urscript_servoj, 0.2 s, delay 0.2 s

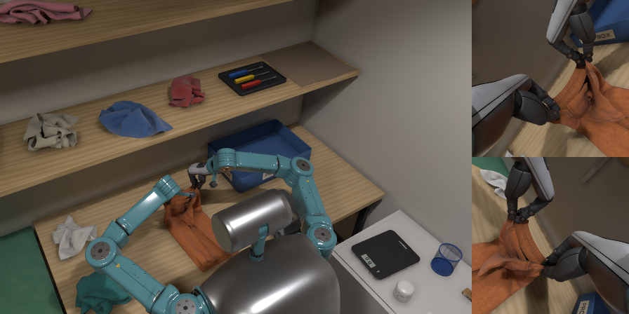R joints 110 30 -76 99 67 -74 40, 610 -63 150, 11 1 -99, 87 48 10, 0, tips 14 39 125, 22 49 125, 2 50 125. L joints 111 29 -76 103 62 -82 55, 598 66 150, 11 1 -99, -95 31 -10, 0, tips 15 -39 125, 22 -51 126, 3 -46 124. Torso joints 168. Base. Camera -441 483 1311, 63 -43 -65, -54 -84 4
servoj([1.9221, 0.5308, -1.3208, 1.7255, 1.1767, -1.3002, 0.7040]) # right
rq_move(255) # right
set_thumb([0.014, 0.039, 0.125]) # right
set_index([0.022, 0.049, 0.125]) # right
set_middle([0.002, 0.050, 0.125]) # right
servoj([1.9371, 0.5087, -1.3330, 1.7984, 1.0866, -1.4341, 0.9555]) # left
rq_move(255) # left
set_thumb([0.015, -0.039, 0.125]) # left
set_index([0.022, -0.051, 0.126]) # left
set_middle([0.003, -0.046, 0.124]) # left
set_torso([0.168])
set_base([0.000, 0.000, 0.0000])

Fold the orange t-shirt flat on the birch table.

servoj([1.9428, 0.5507, -1.3026, 1.7891, 1.1884, -1.3405, 0.7433]) # right
rq_move(254) # right
set_thumb([0.020, 0.076, 0.106]) # right
set_index([0.018, 0.024, 0.112]) # right
set_middle([0.005, 0.040, 0.119]) # right
servoj([1.9593, 0.5127, -1.3132, 1.8512, 1.1032, -1.4790, 0.9923]) # left
set_thumb([0.020, -0.076, 0.106]) # left
set_index([0.018, -0.025, 0.112]) # left
set_middle([0.005, -0.038, 0.119]) # left
set_base([0.000, 0.000, -0.0001])
